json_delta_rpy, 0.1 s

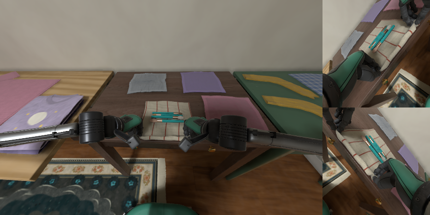R 409 -111 790, 0 -1 -100, 93 35 0, 0, tips 16 46 121, 22 58 126, 4 56 125, -12 53 122, -28 55 109. L 413 104 793, 1 -1 -100, -93 38 -1, 0, tips 15 -39 125, 21 -53 126, 4 -50 125, -13 -50 122, -28 -53 110. Base. Head 3 32. Camera 182 -19 1195, 70 6 -71, 5 -100 -3

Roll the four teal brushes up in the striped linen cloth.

{"right": {"grip": 0.25, "thumb": {"thumb_x": -0.3, "thumb_y": -3.1, "thumb_z": 0.9}, "index": {"index_x": -0.3, "index_y": 1.5, "index_z": 0.9}, "middle": {"middle_x": -0.1, "middle_y": 2.2, "middle_z": 1.0}, "ring": {"ring_x": 0.0, "ring_y": -1.5, "ring_z": -1.1}}, "left": {"grip": 0.22, "thumb": {"thumb_x": 0.1, "thumb_y": 2.5, "thumb_z": 0.6}, "index": {"index_x": -0.6, "index_y": -6.8, "index_z": 1.3}, "middle": {"middle_x": -0.2, "middle_y": -6.7, "middle_z": 1.6}, "ring": {"ring_x": 1.0, "ring_y": 1.2, "ring_z": -0.1}}}
